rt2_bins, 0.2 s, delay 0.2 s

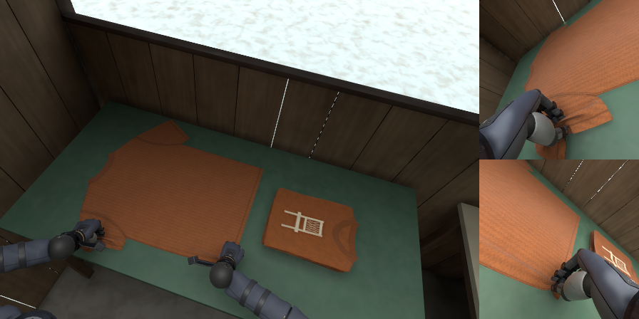R 521 -25 16, 3 1 -100, 99 16 3, 0, tips 14 38 125, 22 51 126, 5 51 125, -12 47 122, -28 49 110. L 362 431 16, 1 0 -100, -91 -41 -1, 7, tips 15 -32 125, 21 -54 126, 4 -54 126, -12 -54 122, -28 -56 110. Base. Camera 208 -152 1078, 56 22 -80, 46 -89 7

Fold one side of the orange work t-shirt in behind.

0 128 129 127 128 128 128 255 128 128 128 128 128 128 128 128 128 128 128 128 128 128 128 128 128 127 128 128 128 255 128 131 129 128 128 128 128 129 129 128 128 128 128 129 128 128 128 128
